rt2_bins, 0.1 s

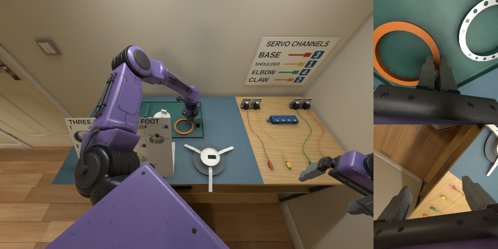R 398 -148 1116, 0 0 -100, 0 100 0, 94. L 519 405 822, 0 0 -100, 100 -10 0, 12. Base. Head 43 52. Camera 105 51 1478, 45 42 -79, 68 -73 0

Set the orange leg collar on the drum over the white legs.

0 128 128 128 128 128 128 0 124 118 142 128 128 145 254 128 128 128 128 128
